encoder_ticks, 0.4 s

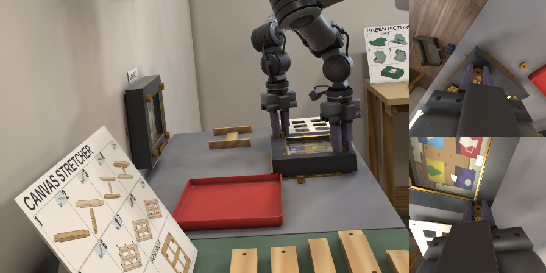R joints 78 45 -113 104 -62 -15 32, 404 -246 948, 0 0 -100, 91 41 0, 21. L joints 74 0 -116 107 -70 -22 -44, 252 -23 947, 0 0 -100, 87 50 0, 21. Torso joints 593. Base. Camera 433 1526 1349, 11 -97 -22, -99 -9 -10
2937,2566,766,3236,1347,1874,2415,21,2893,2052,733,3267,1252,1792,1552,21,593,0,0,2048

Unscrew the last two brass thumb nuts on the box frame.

2999,2544,676,3246,1397,1897,1831,0,2884,2057,742,3266,1242,1785,2160,0,594,0,0,2048
